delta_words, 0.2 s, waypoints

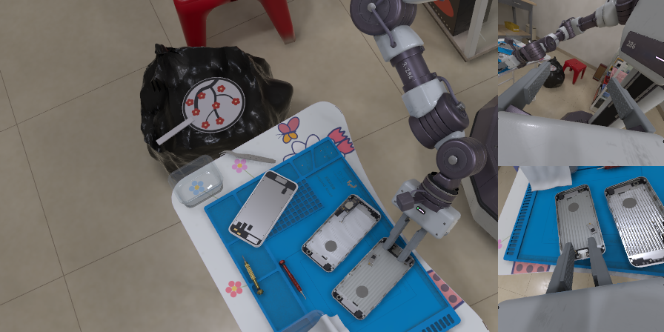R 84 1251 407, -54 64 -54, -70 0 71, 24. L 540 991 456, -69 7 72, 72 -10 69, 104. Camera 1265, -13 89 44, 99 15 0

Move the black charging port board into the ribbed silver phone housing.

R down 2 L right 0 tipaway 0
